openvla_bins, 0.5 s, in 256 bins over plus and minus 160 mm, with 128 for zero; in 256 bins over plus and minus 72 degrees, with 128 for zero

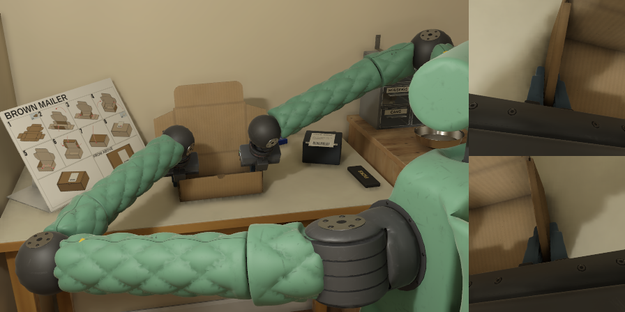R 64 46 1601, -8 53 84, 98 -9 15, 10. L -163 76 1576, -7 54 84, 99 -9 14, 9. Camera 698, -2 -92 -38

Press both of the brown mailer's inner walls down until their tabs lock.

127 129 128 127 128 128 14 128 124 126 125 129 127 20
